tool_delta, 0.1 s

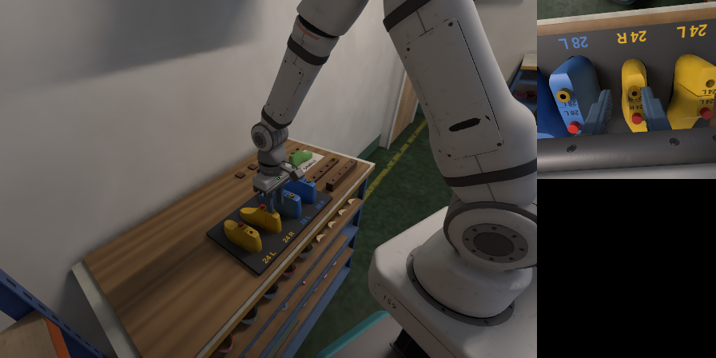R -18 474 528, 0 100 0, -66 -1 -75, 34. Base. Camera 589, -5 58 81, 100 8 0

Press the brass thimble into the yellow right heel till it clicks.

R499489505500500500500 B500500500
